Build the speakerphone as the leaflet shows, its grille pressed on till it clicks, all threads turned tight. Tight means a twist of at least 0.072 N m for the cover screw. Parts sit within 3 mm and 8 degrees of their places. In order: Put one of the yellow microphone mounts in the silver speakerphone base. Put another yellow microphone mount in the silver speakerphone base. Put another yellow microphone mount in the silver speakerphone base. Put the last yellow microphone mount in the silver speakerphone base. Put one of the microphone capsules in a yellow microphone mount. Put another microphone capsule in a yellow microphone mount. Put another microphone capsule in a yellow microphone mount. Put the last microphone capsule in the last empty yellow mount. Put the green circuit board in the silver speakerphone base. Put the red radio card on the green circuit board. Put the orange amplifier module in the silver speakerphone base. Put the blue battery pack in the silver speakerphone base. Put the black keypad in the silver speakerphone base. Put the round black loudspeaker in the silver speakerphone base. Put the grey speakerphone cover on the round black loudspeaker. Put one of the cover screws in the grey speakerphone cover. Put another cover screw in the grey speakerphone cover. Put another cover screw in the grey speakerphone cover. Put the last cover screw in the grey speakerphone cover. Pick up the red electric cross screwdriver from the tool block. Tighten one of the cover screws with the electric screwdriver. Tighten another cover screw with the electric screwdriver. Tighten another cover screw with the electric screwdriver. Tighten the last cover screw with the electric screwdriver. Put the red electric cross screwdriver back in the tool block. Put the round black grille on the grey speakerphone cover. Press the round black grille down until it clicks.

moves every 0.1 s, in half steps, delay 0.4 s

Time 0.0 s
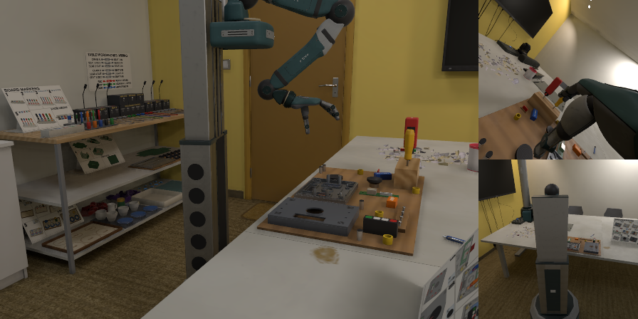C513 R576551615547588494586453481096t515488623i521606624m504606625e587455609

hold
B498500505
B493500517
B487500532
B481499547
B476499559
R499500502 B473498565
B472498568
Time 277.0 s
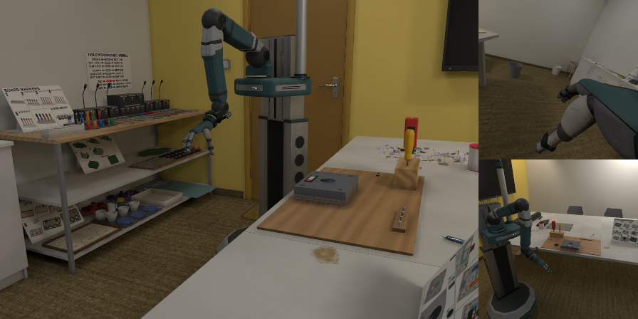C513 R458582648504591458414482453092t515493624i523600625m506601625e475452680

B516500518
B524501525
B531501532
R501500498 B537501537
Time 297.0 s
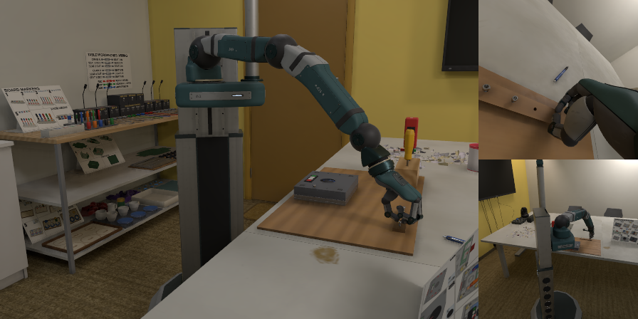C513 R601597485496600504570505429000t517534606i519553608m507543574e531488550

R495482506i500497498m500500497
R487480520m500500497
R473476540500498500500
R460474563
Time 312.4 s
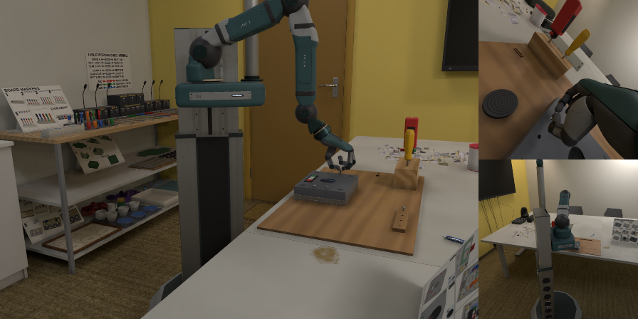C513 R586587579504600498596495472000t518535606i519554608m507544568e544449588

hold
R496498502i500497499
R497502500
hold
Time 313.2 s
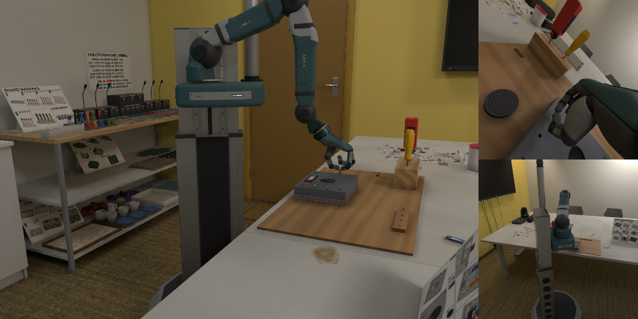C513 R586587579504600498596495472000t518535606i519554609m507544568e544448588

R498504499
R498506499
R500510500
R499512502i501496498m500500499
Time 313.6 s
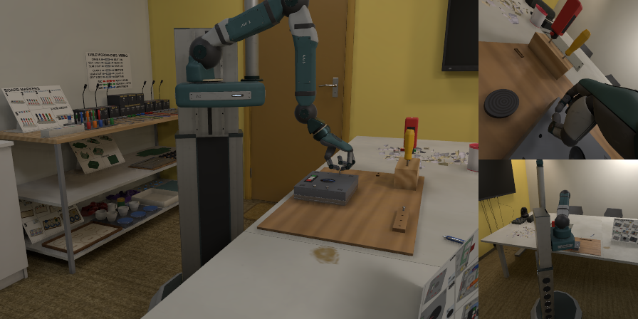C513 R586587579504600498596495472000t517535606i519554608m507544568e545449588

R500500500
hold
Rt501503499
hold
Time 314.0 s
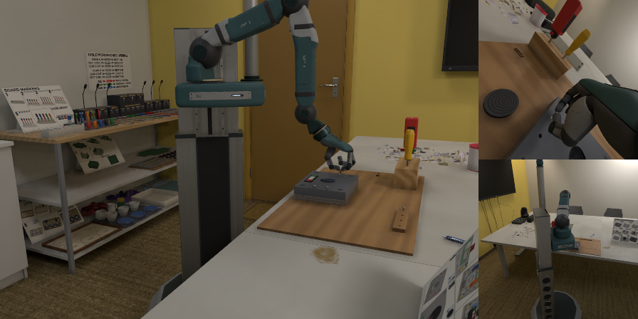C513 R586588579504600498596495472000t517535606i519554609m507544568e545449588

hold
hold
R496500502
R496498502502500501500
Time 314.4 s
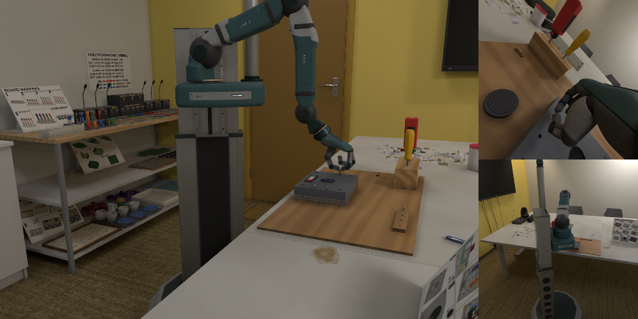C513 R586587579504600498596496472000t517535606i519554608m507544567e544449588

R498498499i500497499
R501498496500500500500i500498499
R502500497m500500501
R501502498
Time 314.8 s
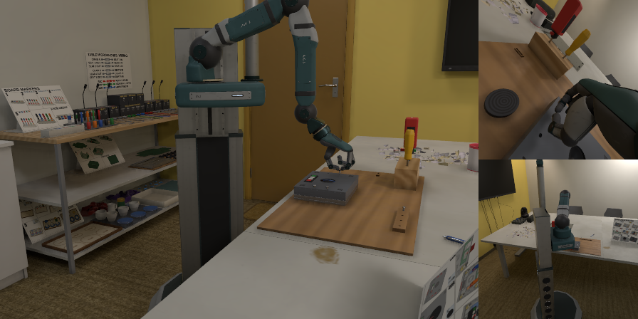C513 R586587579504600498596496472000t518535607i519554608m507544567e544449588

R500504500
R500504500
hold
hold
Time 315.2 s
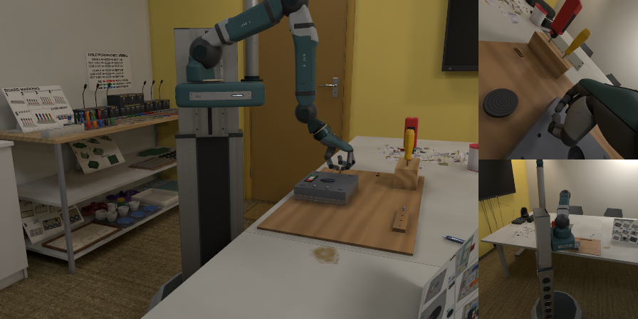C513 R586587579503600498596496471000t518535607i519554609m507544567e544448588

hold
R500500497
R500502497
R501506498
R500508500
R500506500
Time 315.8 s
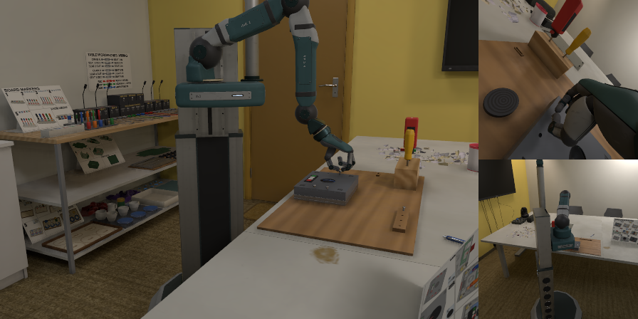C513 R586588579504600498596496471000t518535607i519554609m507544568e545449588

R500504500
R500504500
hold
hold
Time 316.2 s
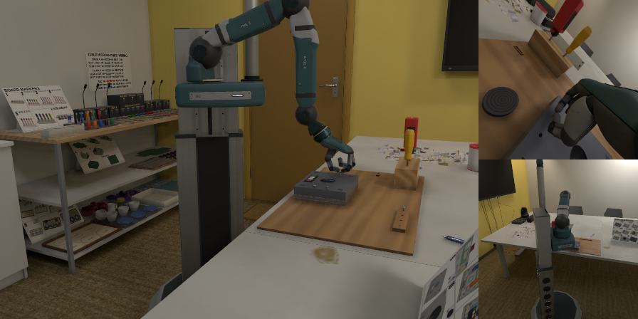C513 R586589578503600498596496471000t518535607i519554609m507544568e545450587

Rt500502499
Rt500501500i500499500
Rt500499500i500501500
Rt500497500i500504500
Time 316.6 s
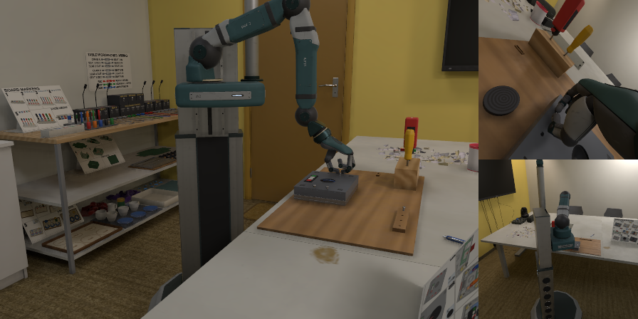C513 R586590579504600498596496471000t518534607i519553608m507544568e545451587

Rt500494500i499506500
R498500499t500493501i499509500m500500502
Rt500499500m500499505
hold
R500498500t500503499i500501499m499500504
R501488498500500500500
R503476492
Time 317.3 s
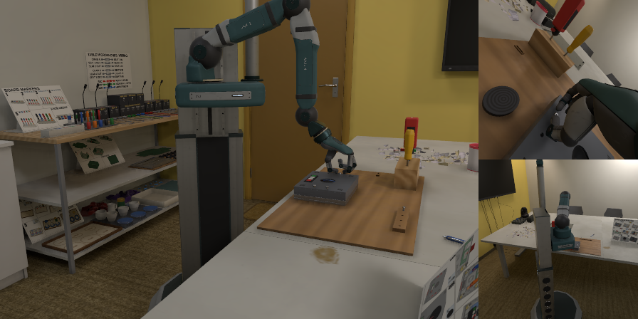C513 R586590578504600498596496471008t518529607i518559608m507544568e545451587

R508476473500504500500m500500501
R516484454502510501500
R526492431502514504500
R532498415502514504500
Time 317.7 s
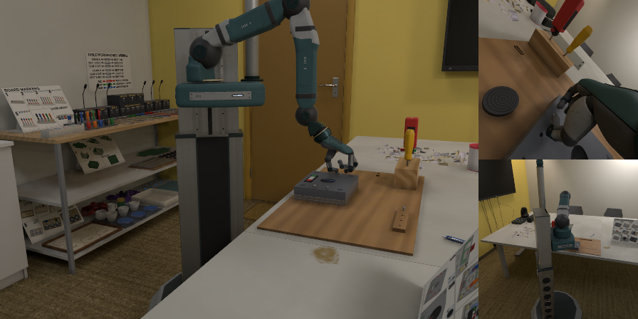C513 R586589578503600498596496471008t518530606i518563608m506543573e545450587

R534502409500516503500
R533502406502516501500
R535502405500514503500
R533504404500514503500
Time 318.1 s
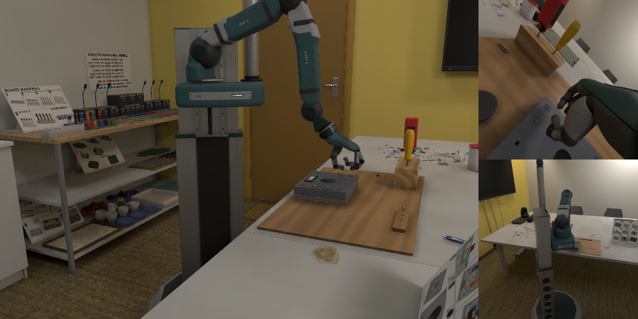C513 R590585569502600499594498465007t518531606i518563608m506543574e542447583

R533504404502514501500
R533504406502512501500
R532504408500510503500
R531504410500510503500
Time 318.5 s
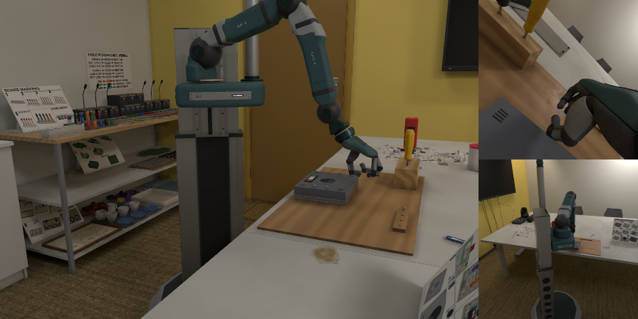C513 R598586549499600500589500455007t518531606i518563608m506543574e541452574

R527506417502510501500
R525508430500508500500
R519510444500506500500
R514512457500504500500
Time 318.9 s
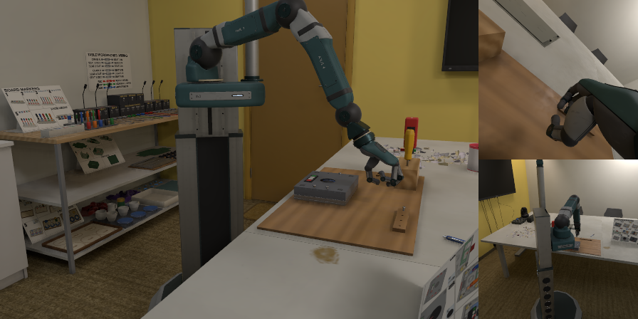C513 R606587529497600502584503446007t518531606i518563608m506543574e540460566

R508514473
R502514488
R500510497
hold
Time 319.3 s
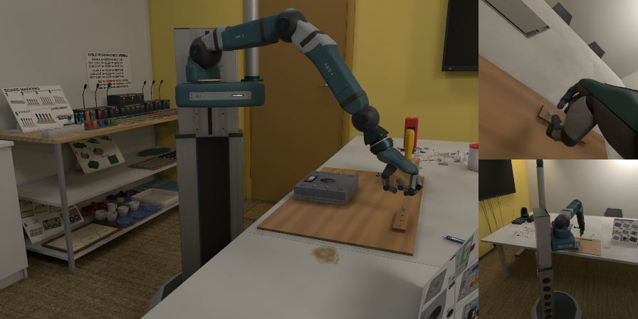C513 R611589513496600503581505441007t518531606i518563608m506543574e539471561

hold
hold
R503504505
R508510512500498500500
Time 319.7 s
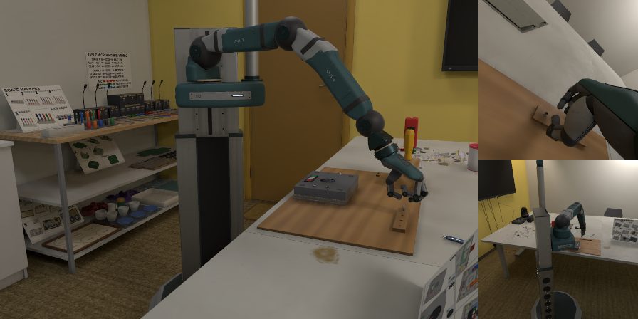C513 R612592510496600503580505441007t518531606i518563608m506543574e539476560

R507518511
R503522505
R500520503
R500514500500500500500
hold
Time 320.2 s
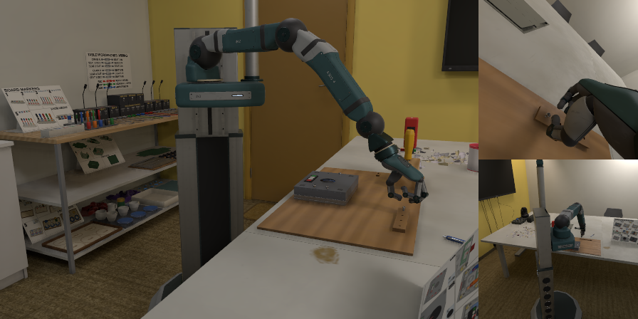C513 R613593511496600503581505441007t518531606i518563608m506543574e540477560

hold
hold
Rt500505500i500495500
hold
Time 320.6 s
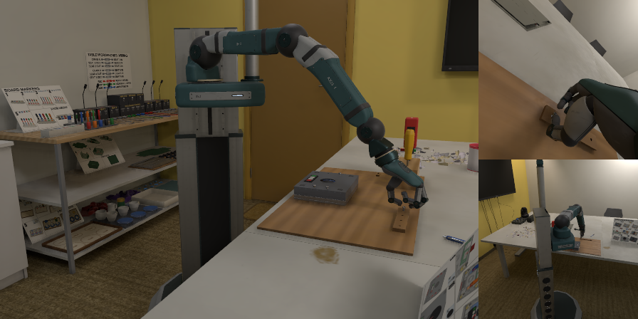C513 R614597512496600503581505441007t518531606i518563608m506543574e540481560

hold
Ri501495500
Rt500501500i501495500
Rt500496500i501495500
Rt500496500i500495500
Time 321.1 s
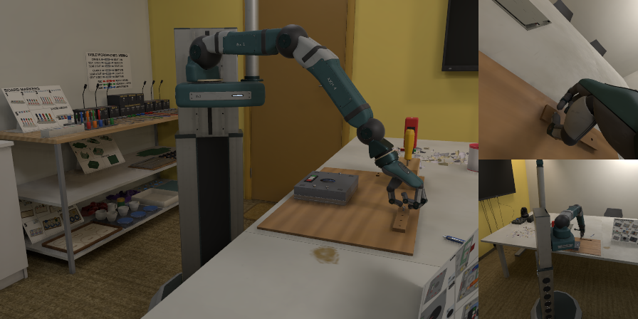C513 R614597512496600503581505441003t518534606i518560608m506543574e540481560

Rt500500499i500499499
Rt500504499i500499499m500500497
Rt500504500i500498500m500501500
Rt501500500i500498500
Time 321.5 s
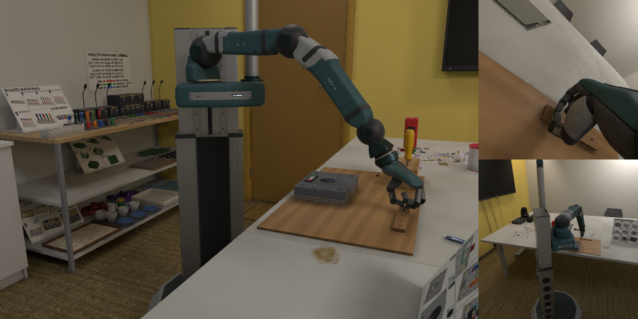C513 R614597512496600503581505441000t518535606i519555608m506543574e540481560

Rt501501499i501496498m500500499
R500498500m500500497
R500490500t500503498i501496498
R500484500m500500497
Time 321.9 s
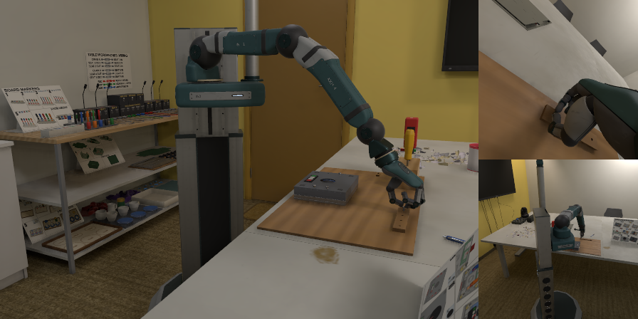C513 R614597512496600503581505441000t517535606i519554608m506544573e540481560

R499484502m500500497
R496480505m500500497
R493472512500498500500
R485468532
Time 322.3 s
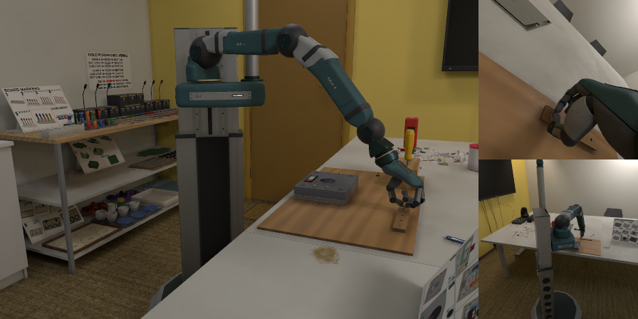C513 R614596512496600503581505441000t518534607i519553608m506544571e540480560

R471470556502496501500
R462474574502492501500
R458480585500490500500
R455486589502490501500
